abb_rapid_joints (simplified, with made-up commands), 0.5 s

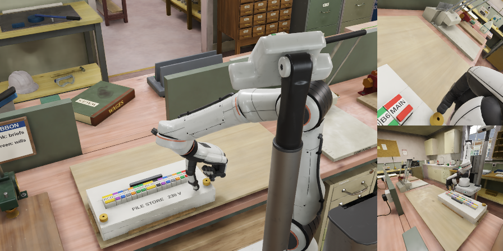R joints -31 -4 129 -62 87 100, 429 68 107, 0 0 -100, 21 -98 0, 28, tips 21 32 176, 21 102 178, 9 61 104, -14 58 92, -31 56 82. Torso joints 424. Base. Camera -524 566 1009, 77 -36 -53, -44 -90 -3
MoveAbsJ [-31.2,-4.0,128.7,-61.9,86.9,100.5], v10, fine, tool0;
g_MoveTo 28.1;
Set_thumb [21.2,32.1,176.4];
Set_index [21.3,102.0,177.7];
Set_middle [8.7,61.2,103.7];
Set_ring [-13.9,57.6,91.6];
Set_little [-30.8,56.4,81.7];
Set_torso [424.0];
Set_base [0.0,0.0,0.0];

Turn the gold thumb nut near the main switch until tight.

MoveAbsJ [-36.7,-4.3,129.1,-61.0,90.1,103.0], v80, fine, tool0;
g_MoveTo 27.9;
Set_thumb [21.3,32.2,176.4];
Set_index [21.1,99.7,178.1];
Set_middle [8.6,61.7,104.9];
Set_ring [-13.9,56.6,93.6];
Set_little [-29.8,55.4,84.4];
Set_base [-0.1,-0.2,0.0];
